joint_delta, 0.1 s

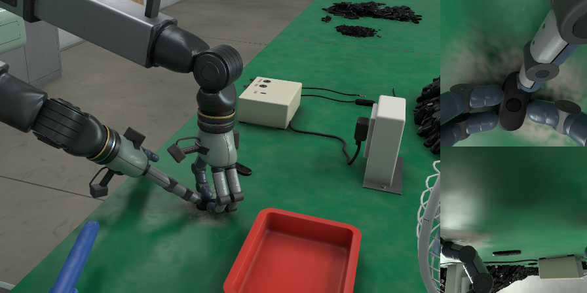R joints -17 64 62 59 -36 -170, 566 112 20, 43 65 -63, -83 56 2, 126, tips 0 -76 145, 12 74 147, -12 74 147. L joints -8 77 211 0 -77 -35, 658 87 2, 0 -1 -100, -74 67 -1, 20, tips 0 19 130, 12 -16 131, -12 -20 131. Torso joints 635. Camera 891 -609 475, -27 85 -44, 95 32 4

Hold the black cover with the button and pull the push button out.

R509493515508459531492t500520506i500500500m500500500 L500500501500499500485t500494496i500506496m500507497 T499
